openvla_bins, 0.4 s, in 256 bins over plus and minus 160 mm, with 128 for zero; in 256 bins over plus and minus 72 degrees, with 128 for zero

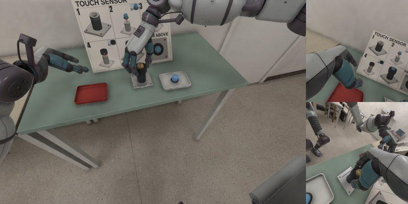R -53 -146 566, -2 60 80, -75 52 -41, 45, tips 21 24 153, 30 89 155, 6 89 155. L -288 -145 512, 53 -5 85, 71 57 -41, 32, tips 21 -22 153, 21 -95 154, 8 -54 93. Base. Camera 441, 0 -61 -79

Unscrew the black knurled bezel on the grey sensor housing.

130 128 128 128 77 62 64 129 128 128 128 128 128 128 128 128 128 128 128 128 128 128 69 128 128 128 128 128 128 128 128 128 128 128 128
